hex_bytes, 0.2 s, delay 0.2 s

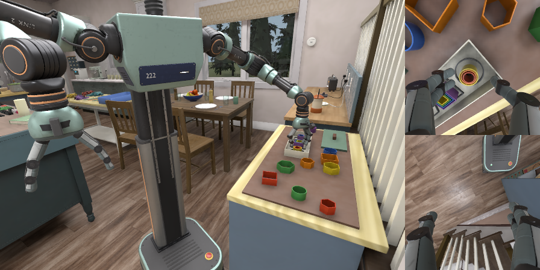R -298 225 386, 0 100 0, 83 0 56, 126, tips 0 -75 146, 12 74 147, -12 74 147. L 489 455 987, 0 100 0, -96 0 -26, 65, tips 0 41 145, 12 -40 147, -12 -40 146. Base. Camera 534, -2 36 93, 100 5 0

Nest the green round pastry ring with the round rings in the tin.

8008008008008008000008008008008008008008008008009D29737FA800800800789800800800800800800800800800800800800
